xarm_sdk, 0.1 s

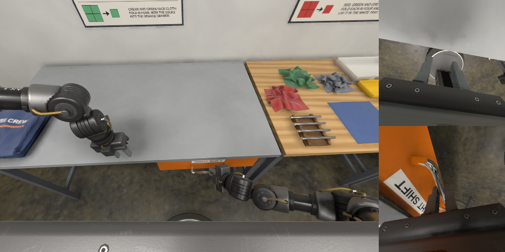R 393 -110 724, 55 37 -75, -80 -5 -60, 12. L 402 265 902, 0 -14 -99, 5 -99 14, 39. Base. Head 0 54. Camera 123 0 1486, 58 0 -81, 0 -100 0
right.set_servo_cartesian([392.7, -109.5, 724.0, -141.3, 15.6, -74.5])
right.set_gripper_position(92)
left.set_servo_cartesian([402.0, 264.8, 901.7, 171.9, 0.3, 3.0])
left.set_gripper_position(303)
base.move(0.0, 0.0, 0.0)
head.move(0.1, 54.4)

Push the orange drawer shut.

right.set_servo_cartesian([392.9, -109.4, 723.9, -141.2, 15.6, -74.4])
right.set_gripper_position(208)
left.set_servo_cartesian([402.1, 264.9, 901.6, 171.9, 0.3, 3.0])
base.move(0.1, 0.0, 0.0)
